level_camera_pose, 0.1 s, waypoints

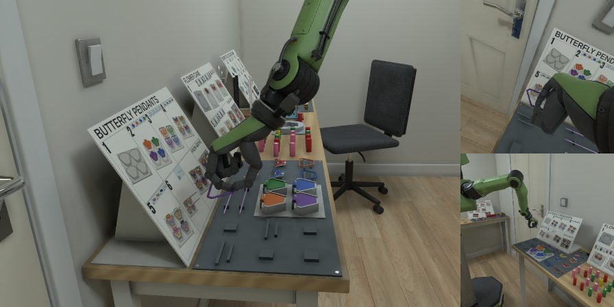R -14 290 633, -5 98 -19, -98 -2 19, 0, tips 18 38 106, 19 53 108, 7 45 63, -10 42 56. Base. Camera 421, -2 32 95, 100 6 0
R497573408495598481402498519000t500500500i500500500m500500500r500500500 B500500500

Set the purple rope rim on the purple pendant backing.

R497564409495598481402499519000t500506497i501495496
